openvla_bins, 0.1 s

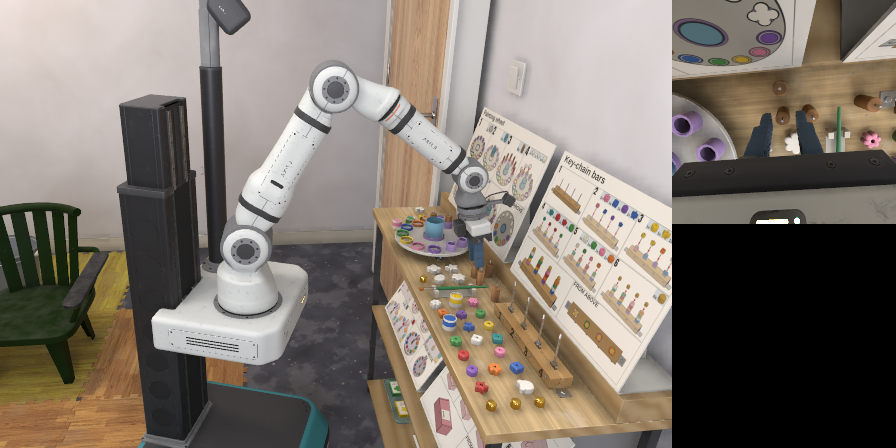R 346 86 1308, 18 89 43, 13 41 -90, 27. Base. Camera 655, 2 -91 -41

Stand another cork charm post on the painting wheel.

127 133 130 128 128 128 32 128 128 128
